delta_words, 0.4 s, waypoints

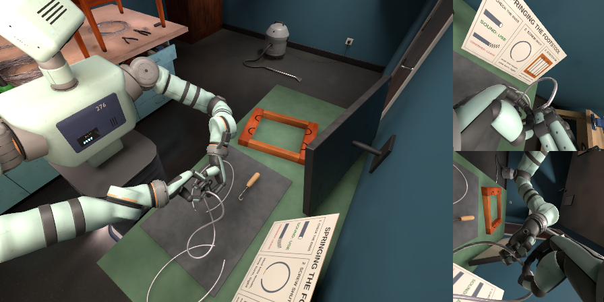R -41 498 288, 82 56 -11, 34 -32 88, 0, tips 15 32 90, 16 43 93, 6 38 53. L -61 518 295, -63 5 -77, -52 -77 37, 0, tips 13 -33 90, 16 -42 92, 5 -37 57. Base. Camera 834, 1 76 66, 100 -1 0

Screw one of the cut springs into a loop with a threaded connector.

R right 1 near 2 tipnear 2 cw 4 tipleft 3 open 1t504522486i506478477m500500500 L near 1 tipaway 0 open 1t502496498i501505497m500500500 B500500500
